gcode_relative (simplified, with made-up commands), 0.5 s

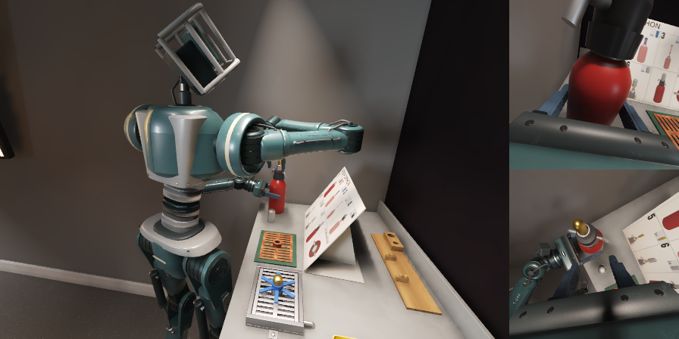R 416 -140 260, 40 5 -92, 13 -99 0, 54. L 486 -129 99, 36 -92 -18, -93 -36 0, 83. Base. Camera -500 -574 573, 81 49 -31, 52 -85 4

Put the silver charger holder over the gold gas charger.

T1 G91 G1 X-48.9 Y-12.9 Z-104.8 A0.6 B-3.0 C-0.1 S53.9
T2 G91 G1 X0.0 Y0.0 Z0.0 A0.0 B0.0 C0.0 S72.8
